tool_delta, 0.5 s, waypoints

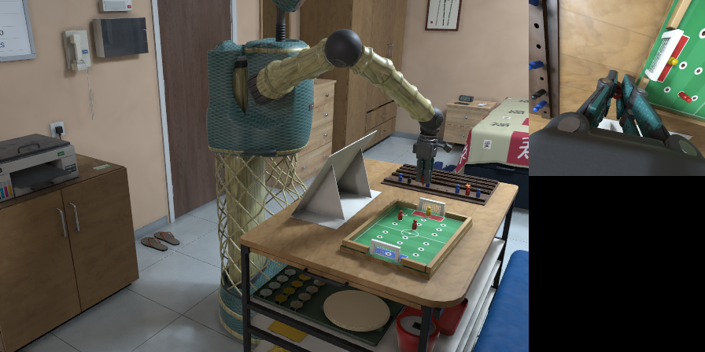R 605 626 1685, 0 100 1, -60 1 -80, 10. Base. Camera 749, 0 34 94, 100 1 0

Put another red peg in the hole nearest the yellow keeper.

R556636531499500502490 B500500500
